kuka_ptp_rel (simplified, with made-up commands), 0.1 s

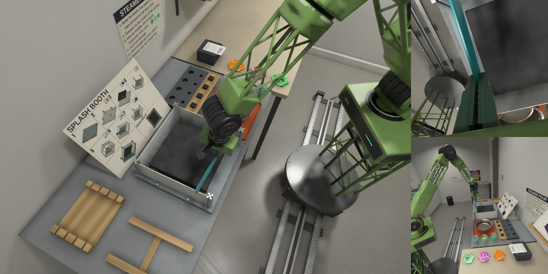R joints -14 40 109 -3 33 140, 790 169 201, -2 -3 -100, 82 -57 0, 2. Torso joints 728. Base. Camera 885 550 938, -7 -53 -84, -99 10 2

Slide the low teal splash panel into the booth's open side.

PTP_REL {A1 0.06, A2 0.09, A3 -0.11, A4 0.07, A5 0.06, A6 -0.12}
GRIP(0.0)
SET_base({forward -8.9, left -14.4, turn_left 0.82})
